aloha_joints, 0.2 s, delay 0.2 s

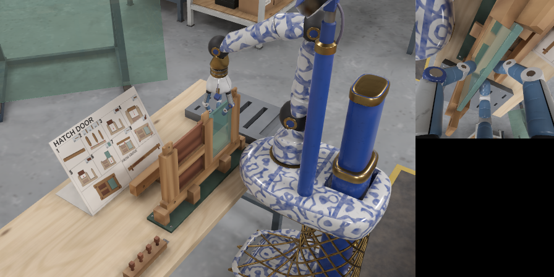R joints -4 -12 9 129 2 61 14, 345 68 233, 0 0 -100, 100 -3 0, 28, tips 0 -23 146, 19 11 146, -19 11 146. Torso joints 512. Base. Camera -423 1317 1286, 42 -65 -63, -84 -54 0
[-0.071, -0.205, 0.163, 2.260, 0.029, 1.067, 0.246, 0.20, 0.000, -0.023, 0.146, 0.019, 0.011, 0.146, -0.019, 0.011, 0.146, 0.512, 0.000, 0.000, 0.000]

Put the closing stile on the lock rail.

[-0.070, -0.263, 0.159, 2.127, 0.030, 1.245, 0.243, 0.24, 0.000, -0.026, 0.147, 0.022, 0.013, 0.146, -0.022, 0.013, 0.146, 0.512, 0.000, 0.000, 0.000]
